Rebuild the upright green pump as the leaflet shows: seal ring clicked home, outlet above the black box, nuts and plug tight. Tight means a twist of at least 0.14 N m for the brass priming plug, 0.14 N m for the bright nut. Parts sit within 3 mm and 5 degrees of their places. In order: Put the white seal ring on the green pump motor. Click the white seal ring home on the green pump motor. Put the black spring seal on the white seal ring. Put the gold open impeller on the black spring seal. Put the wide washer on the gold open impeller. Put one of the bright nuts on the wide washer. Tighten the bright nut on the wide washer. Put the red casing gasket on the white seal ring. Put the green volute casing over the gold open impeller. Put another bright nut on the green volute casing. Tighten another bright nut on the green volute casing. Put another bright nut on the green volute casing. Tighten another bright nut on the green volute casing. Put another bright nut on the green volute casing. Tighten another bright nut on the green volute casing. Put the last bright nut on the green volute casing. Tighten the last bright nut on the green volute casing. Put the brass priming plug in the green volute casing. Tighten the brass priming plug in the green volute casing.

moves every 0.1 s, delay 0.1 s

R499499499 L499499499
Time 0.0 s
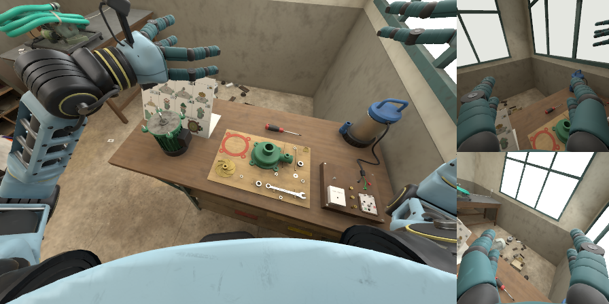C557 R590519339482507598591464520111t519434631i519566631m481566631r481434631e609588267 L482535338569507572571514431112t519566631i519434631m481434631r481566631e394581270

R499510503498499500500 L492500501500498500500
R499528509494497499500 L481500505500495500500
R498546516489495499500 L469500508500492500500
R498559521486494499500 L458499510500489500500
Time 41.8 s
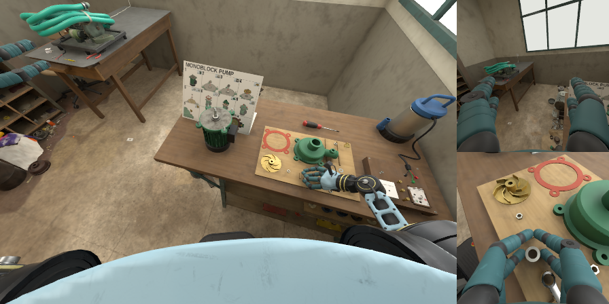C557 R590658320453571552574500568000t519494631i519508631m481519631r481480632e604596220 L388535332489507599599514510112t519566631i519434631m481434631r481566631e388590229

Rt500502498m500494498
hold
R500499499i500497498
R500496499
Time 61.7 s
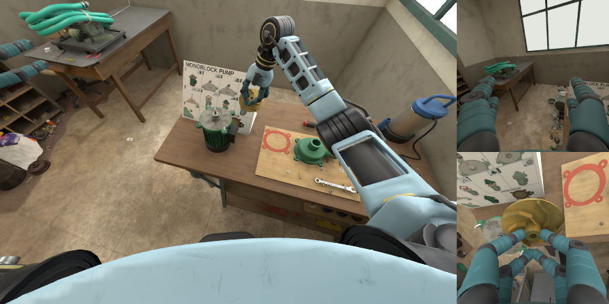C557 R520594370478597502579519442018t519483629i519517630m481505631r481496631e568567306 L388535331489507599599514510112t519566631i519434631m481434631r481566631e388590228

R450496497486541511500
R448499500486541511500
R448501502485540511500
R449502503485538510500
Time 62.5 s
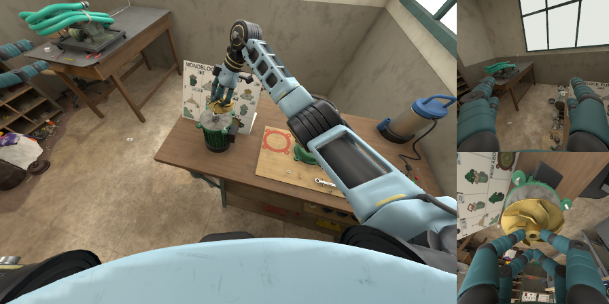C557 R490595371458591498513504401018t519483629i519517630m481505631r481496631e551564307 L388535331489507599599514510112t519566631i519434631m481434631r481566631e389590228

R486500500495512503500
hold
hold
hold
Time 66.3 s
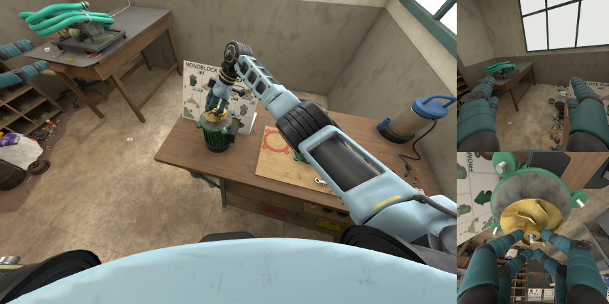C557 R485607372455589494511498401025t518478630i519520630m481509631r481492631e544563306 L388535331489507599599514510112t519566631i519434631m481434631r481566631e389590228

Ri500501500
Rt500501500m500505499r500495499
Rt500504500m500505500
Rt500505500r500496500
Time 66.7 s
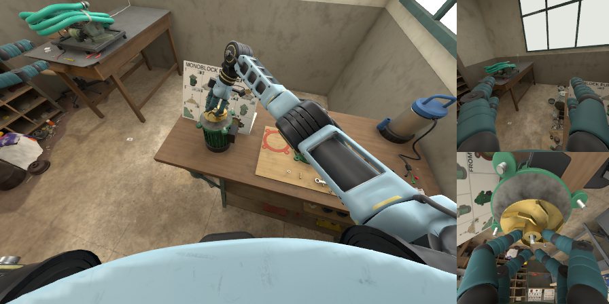C557 R485607372455589494510498401028t518477630i519522630m481511631r481490631e544563306 L388535331489507599599514510112t519566631i519434631m481434631r481566631e389590229

hold
Rt500503500m500501500
Ri500499500
Rt500503499
R501498497
R501490497t500504499
R502481497
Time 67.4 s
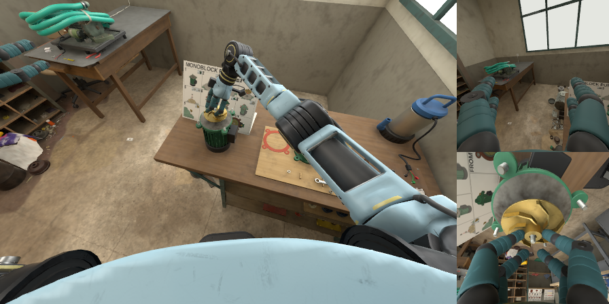C557 R485607372456589494510498401024t518481630i519521630m481515631r481486631e544562306 L388535331489507599599514510112t519566631i519434631m481434631r481566631e389590228

R502476497i500498500
R502477497t500503499i500497500
R501485498t500498501i500499501m500506500r500493500
R501492499t500496501
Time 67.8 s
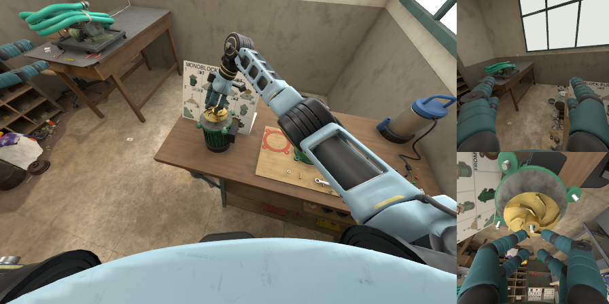C557 R486600372456589494510498401018t518484629i519519630m481515631r481486631e544560307 L388535331489507599599514510112t519566631i519434631m481434631r481566631e389590229

Rt500495502i500502501
hold
hold
Rm500501500r500499500
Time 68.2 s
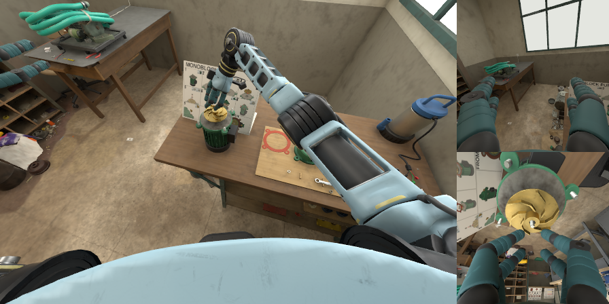C557 R485599372455589494510498401025t518479631i519521631m481521631r481479631e544560307 L388535331489507599599514510112t519566631i519434631m481434631r481566631e389590228

Rt501493502i500507502m500507502r500493502
Rt501479504i500521504m500521504r500479504
Rt500464502i500536502m500536502r500464502
Rt500464498i500538498m500538498r500462498
Rt500475496i500528496m500528496r500472496
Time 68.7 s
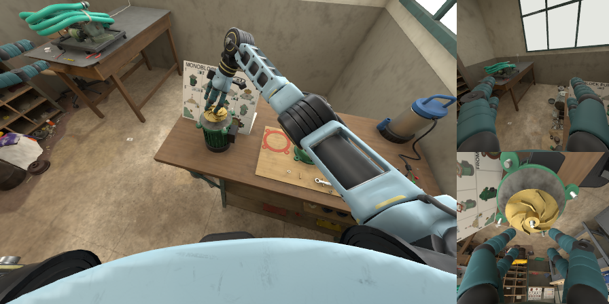C557 R485599372455589494510498401076t519452635i519545635m481545635r481455635e544559307 L388535331489507599599514510112t519566631i519434631m481434631r481566631e389590228

hold
hold
hold
R519497497499502499500t500505500i500494500m500494500r500505500
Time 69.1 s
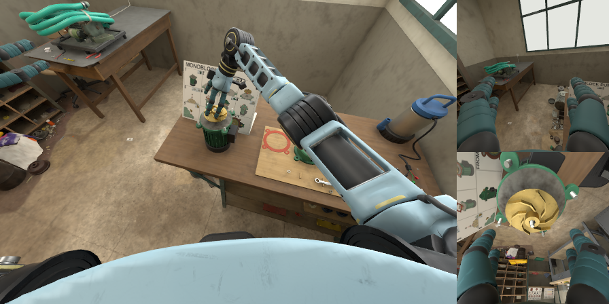C557 R485599372455589494510498401111t519435631i519565631m481565631r481434632e544560307 L388535331489507599599514510112t519566631i519434631m481434631r481566631e389590229

R538496495499505497500t500511500i500488500m500488500r500512500e528524501
R557494494498507496500t500511500i500488500m500488500e541528501
R567494493497509495500t500510499i500489499m500489499r500510499
R572495492496509494500t500510499i500489499m500489499r500510499
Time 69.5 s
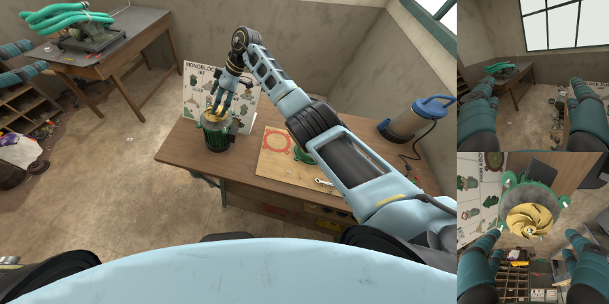C557 R497598371458590495505497400092t519446632i519554631m481554631r481445632e555567307 L388535331489507599599514510112t519566631i519434631m481434631r481566631e389590229

R574498492496509494500t500511496i500488494m500489495r500510498
R574500492496509494500t500512489i500487488m500487488r500511492
R575503493496510493500t500518483i500482483m500482483r500514486e551503492
R575506493496510493500t500514485i500486485m500485485r500516483e553498490
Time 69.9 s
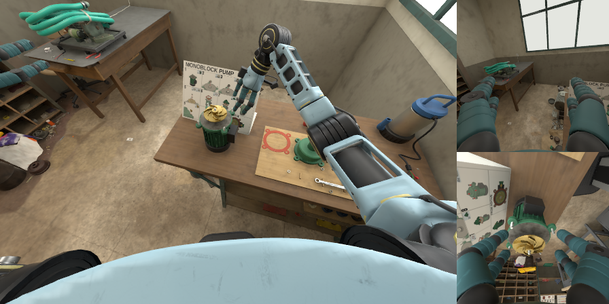C557 R516597369462592496496494400067t519458627i519542626m481542627r481456629e566572305 L388535331489507599599514510112t519566631i519434631m481434631r481566631e388590229

R575509493496510494500t500511489i500489489m500489489r500513486e554494488
R574512492496510494500t500508494i500492493m500492493r500510490e549495485
R573514492497510494500t500504497i500493496m500494496r500509494
R572516492497510494500t500502498i500498498m500498498r500502497
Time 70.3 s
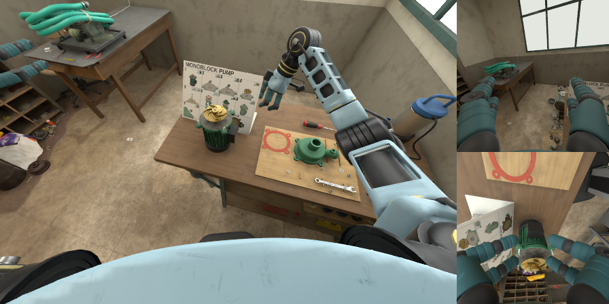C557 R542600367469595496483491402033t519476610i519525610m481525611r481473611e587571300 L388535331489507599599514510112t519566631i519434631m481434631r481566631e388590229

R571517492497509494500t500502499i500498499m500498499r500502498
R570518491498510494500t500501499m500498499r500502499
R570519489498510494500t500503499i500496498m500495498r500505498
R568522485498510494500t500501500i500499500m500499500r500501500
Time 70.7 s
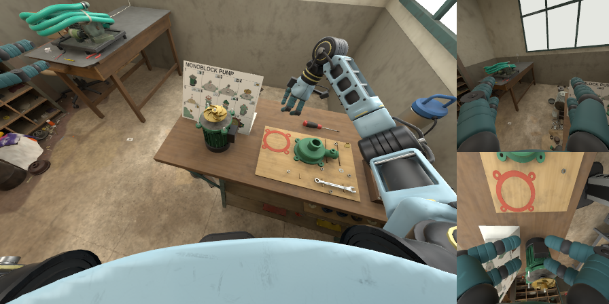C557 R561605365473596497473489404029t519478609i519523609m481523609r481476609e595571295 L388535331489507599599514510112t519566631i519434631m481434631r481566631e388590229

R567524482498510494500r500501500
R564526478498510494500
R562528474499510493500
R560530471499510493500
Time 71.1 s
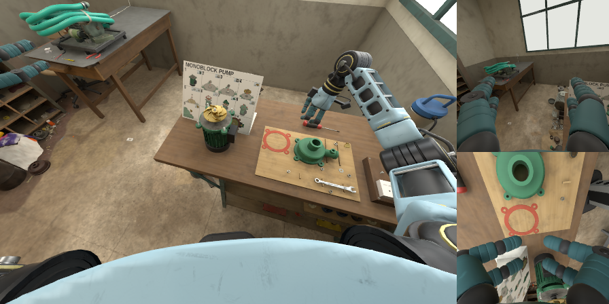C557 R585614359479598497461489409026t519479609i519521609m481521609r481479609e607572284 L388535331489507599599514510112t519566631i519434631m481434631r481566631e388590229

R558531468499510494500
R557533467499511494500
R556533466499511494500
R555533466499511494500
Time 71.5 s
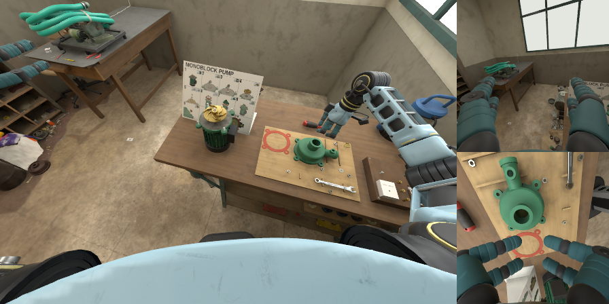C557 R603624350486599499450491414026t519479609i519521609m481522609r481479609e616572273 L388535331489507599599514510112t519566631i519434631m481434631r481566631e388590229

R554534466499510494500
R553536466500510494500
R551538467500510494500
R546541471500511494500
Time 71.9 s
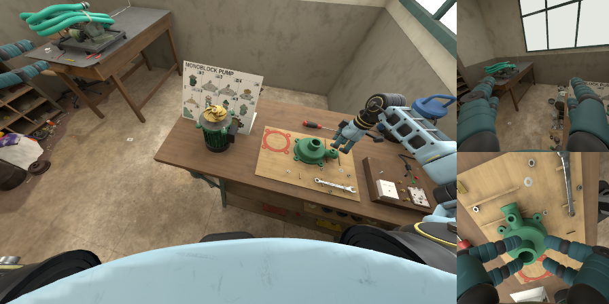C557 R619634341491600499441494420026t519479609i519521609m481522609r481479609e620570265 L388535331489507599599514510112t519566631i519434631m481434631r481566631e388590229

R538543476500510494500
R527543482501509494500e498513494
R517541488501508495500
R508534493501506496500
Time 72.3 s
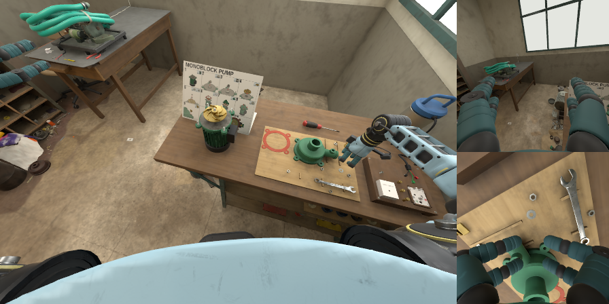C557 R632649332497600500431498427026t519479609i519521609m481522609r481479609e621571261 L388535331489507599599514510112t519566631i519434631m481434631r481566631e388590229

R503527496
R500516498500502498500
hold
hold
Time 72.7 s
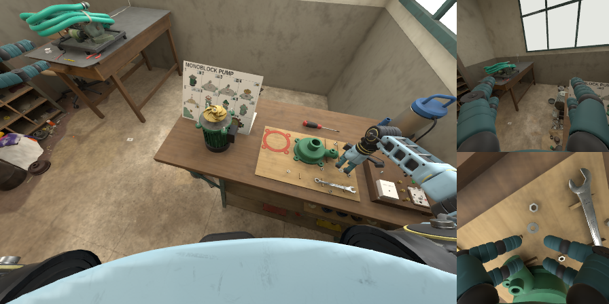C557 R634657331499600500428500430026t519479609i519521609m481522609r481479609e619575261 L388535331489507599599514510112t519566631i519434631m481434631r481566631e388590229

hold
hold
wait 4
R498500500
hold
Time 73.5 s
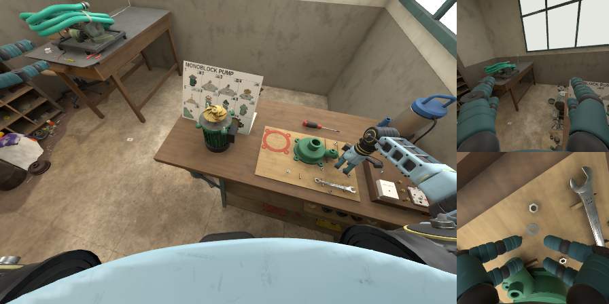C557 R634658331500600500428500431026t519479609i519521609m481522609r481479609e619575261 L388535331489507599599514510112t519566631i519434631m481434631r481566631e388590229

hold
hold
R500499500
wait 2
R500508499
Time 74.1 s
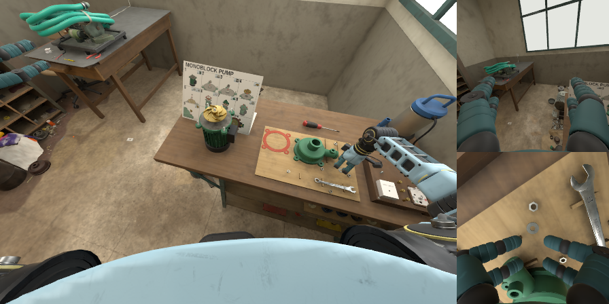C557 R633658332500600500428500431026t519479609i519521609m481522609r481479609e619575262 L388535331489507599599514510112t519566631i519434631m481434631r481566631e388590229

R500517499500501500500
R500521499
R500520499
R500516499
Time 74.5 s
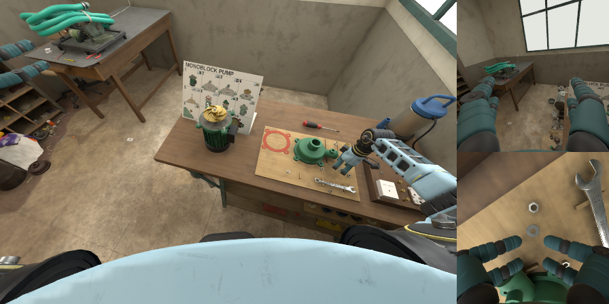C557 R633663332500600500428500431026t519479609i519521609m481522609r481479609e617579263 L388535331489507599599514510112t519566631i519434631m481434631r481566631e388590229

R499512499501500500500
hold
hold
hold
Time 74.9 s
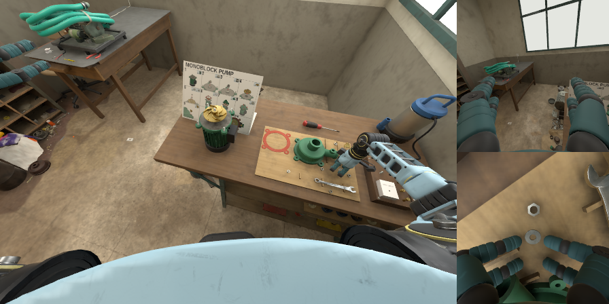C557 R633667332500600500427500431026t519479609i519521609m481521609r481479609e616580264 L388535331489507599599514510112t519566631i519434631m481434631r481566631e388590229

Rt500505500i500495500m500495500r500505500
hold
Rt500505500m500495500
Rt500505500i500495500m500495500r500505500
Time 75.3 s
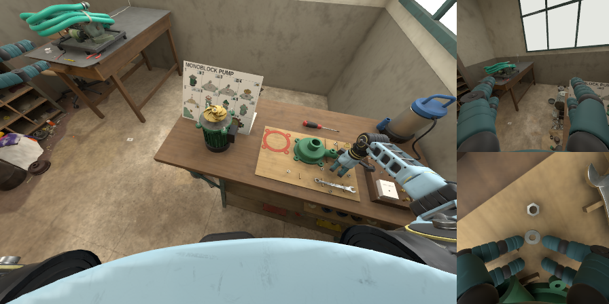C557 R633667332500600500427500431018t519483609i519518609m481518609r481482609e616580264 L388535332489507599599514510112t519566631i519434631m481434631r481566631e388590229

Rt500505500i500495500m500495500r500505500
Rt500505500m500495500
Rt500505500m500495500r500505500
Rt500499500i500501500m500495500r500505500
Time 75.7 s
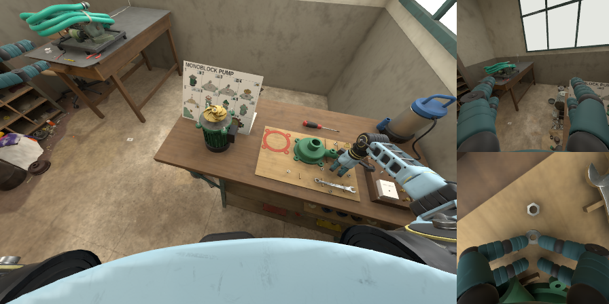C557 R633667332500600500427500431011t519487609i519514609m481512609r481487609e616580264 L388535331489507599599514510112t519566631i519434631m481434631r481566631e388590229

R500501499t500499500m500495501
Rm500495500r500505500
Rm500495500r500505500
Rt500501500i500499500m500499500r500501500
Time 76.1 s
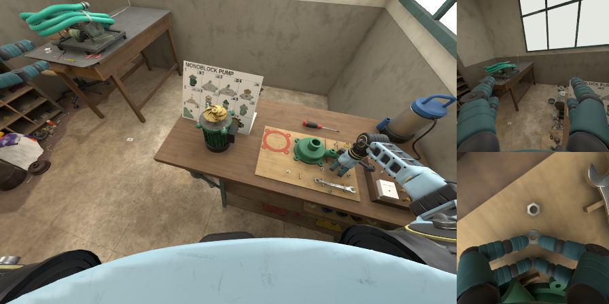C557 R633667332500600500427500431011t519487609i519515609m481507609r481492609e616580264 L388535331489507599599514510112t519566631i519434631m481434631r481566631e388590229

Rt500502499i500496499m500498498r500502498
Rt500503498i500495498m500497497r500503497
hold
hold
hold
R500500499
R500499499
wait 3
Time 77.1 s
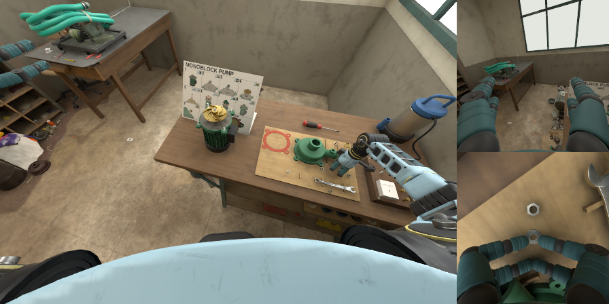C557 R633667332500600500427500431011t519487609i519515609m481506608r481493608e616580264 L388535331489507599599514510112t519566631i519434631m481434631r481566631e388590229

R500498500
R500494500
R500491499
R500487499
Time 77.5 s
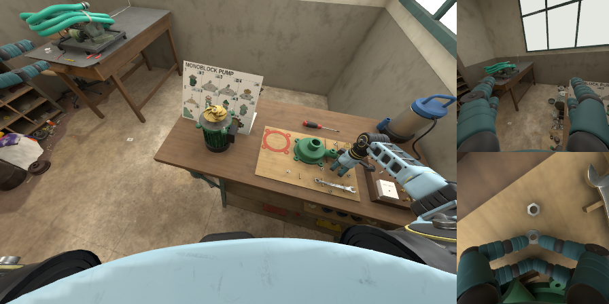C557 R633666332500600500427500431011t519487609i519515609m481506608r481493608e616579263 L388535331489507599599514510112t519566631i519434631m481434631r481566631e388590229

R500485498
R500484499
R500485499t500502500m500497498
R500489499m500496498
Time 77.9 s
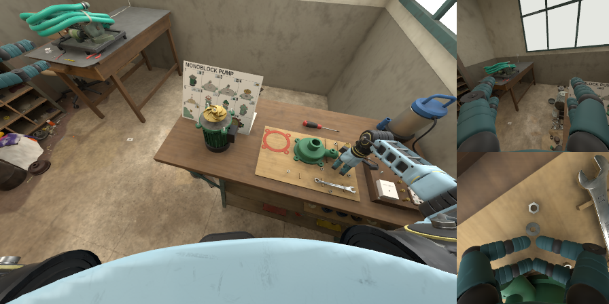C557 R633662332500600501427500431004t519490607i519511607m481506608r481493608e618577262 L388535331489507599599514510112t519566631i519434631m481434631r481566631e388590229

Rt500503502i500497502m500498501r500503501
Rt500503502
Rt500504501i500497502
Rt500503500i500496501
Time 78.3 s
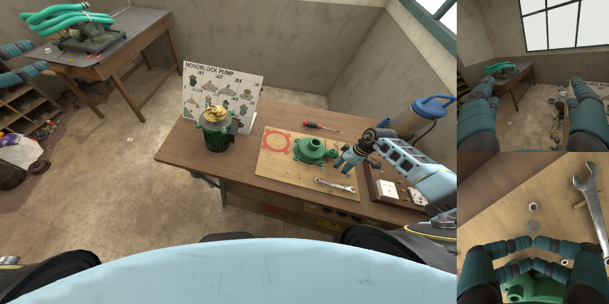C557 R633660332500600500427500431000t519493609i519509608m481506610r481493610e619576262 L388535331489507599599514510112t519566631i519434631m481434631r481566631e388590229

Rt500501499i500498499m500496497r500504497
Rt500502498i500497497m500495496r500505496
Ri500498498r500505497
Rt500501499m500496497r500504497
Rt500495500i500504500m500504499r500496499
Rt500488500i500511500m500512499r500487499
Rt500485500i500514500m500516499r500484499
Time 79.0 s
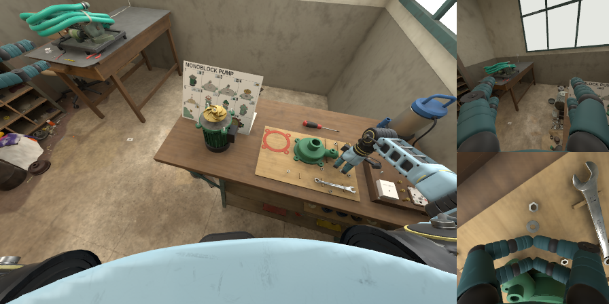C557 R633659332500600500427500431005t519489609i519510609m481510609r481490609e619576262 L388535331489507599599514510112t519566631i519434631m481434631r481566631e388590229

hold
Rr500493500
Rm500503500
Rm500501500r500499500
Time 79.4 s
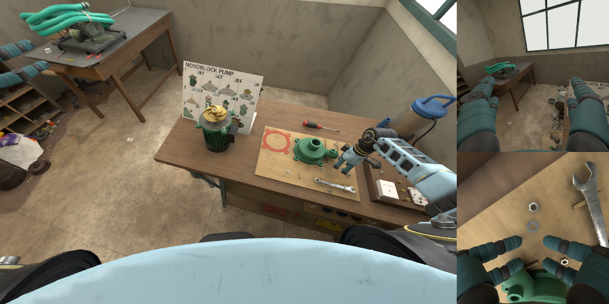C557 R633660332500600500427500431026t519478609i519521609m481522609r481478609e619576262 L388535331489507599599514510112t519566631i519434631m481434631r481566631e388590229

R500498499m500499500
R500496499
R499495499r500501500
R499495499
hold
